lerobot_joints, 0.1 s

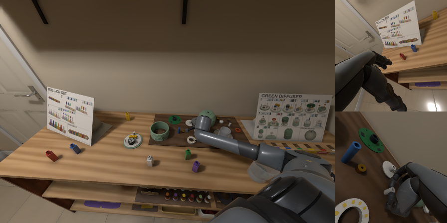R joints 2 66 -27 108 14 -61 62, 539 -448 22, 1 -23 -97, 93 -34 9, 1, tips 17 33 107, 25 57 108, 6 44 70, -13 40 62. L joints -6 57 37 135 66 -99 20, 427 428 291, -1 1 -100, -100 0 1, 96, tips 17 13 122, 29 -106 123, 6 -107 125, -18 -107 121. Torso joints 705. Base. Head -25 38. Camera 128 -37 612, 71 -33 -62, -43 -90 0
{"right_j1.pos": 1.9, "right_j2.pos": 66.4, "right_j3.pos": -26.9, "right_j4.pos": 107.9, "right_j5.pos": 14.1, "right_j6.pos": -61.2, "right_j7.pos": 62.5, "right_grip.pos": 1, "right_thumb_x.pos": 17.3, "right_thumb_y.pos": 33.1, "right_thumb_z.pos": 106.8, "right_index_x.pos": 24.8, "right_index_y.pos": 56.7, "right_index_z.pos": 108.2, "right_middle_x.pos": 5.6, "right_middle_y.pos": 43.7, "right_middle_z.pos": 70.4, "right_ring_x.pos": -13.2, "right_ring_y.pos": 40.4, "right_ring_z.pos": 62.1, "left_j1.pos": -6.0, "left_j2.pos": 56.9, "left_j3.pos": 36.9, "left_j4.pos": 134.8, "left_j5.pos": 66.5, "left_j6.pos": -99.2, "left_j7.pos": 19.7, "left_grip.pos": 100, "left_thumb_x.pos": 16.9, "left_thumb_y.pos": 12.7, "left_thumb_z.pos": 121.9, "left_index_x.pos": 29.1, "left_index_y.pos": -106.0, "left_index_z.pos": 123.5, "left_middle_x.pos": 5.6, "left_middle_y.pos": -106.9, "left_middle_z.pos": 124.6, "left_ring_x.pos": -18.0, "left_ring_y.pos": -107.0, "left_ring_z.pos": 121.0, "t1.pos": 704.5, "forward.pos": 0.0, "left.pos": 0.0, "turn_left.pos": 0.0, "pan.pos": -25.2, "tilt.pos": 38.2}

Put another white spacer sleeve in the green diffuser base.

{"right_j1.pos": 1.8, "right_j2.pos": 67.4, "right_j3.pos": -25.9, "right_j4.pos": 109.4, "right_j5.pos": 15.4, "right_j6.pos": -62.3, "right_j7.pos": 62.0, "right_grip.pos": 0, "right_thumb_x.pos": 18.3, "right_thumb_y.pos": 37.2, "right_thumb_z.pos": 105.3, "right_index_x.pos": 24.9, "right_index_y.pos": 53.3, "right_index_z.pos": 106.5, "right_middle_x.pos": 5.6, "right_middle_y.pos": 43.7, "right_middle_z.pos": 67.4, "right_ring_x.pos": -13.2, "right_ring_y.pos": 40.4, "right_ring_z.pos": 59.1, "left_j1.pos": -6.1, "left_j2.pos": 56.9, "left_j3.pos": 37.0, "left_j4.pos": 134.8, "left_j5.pos": 66.5, "left_j6.pos": -99.2, "left_j7.pos": 19.6, "left_grip.pos": 100, "left_thumb_x.pos": 16.9, "left_thumb_y.pos": 12.7, "left_thumb_z.pos": 121.9, "left_index_x.pos": 29.1, "left_index_y.pos": -106.0, "left_index_z.pos": 123.5, "left_middle_x.pos": 5.6, "left_middle_y.pos": -106.9, "left_middle_z.pos": 124.6, "left_ring_x.pos": -18.0, "left_ring_y.pos": -107.0, "left_ring_z.pos": 121.0, "t1.pos": 704.6, "forward.pos": 0.0, "left.pos": 0.0, "turn_left.pos": 0.0, "pan.pos": -25.1, "tilt.pos": 38.2}
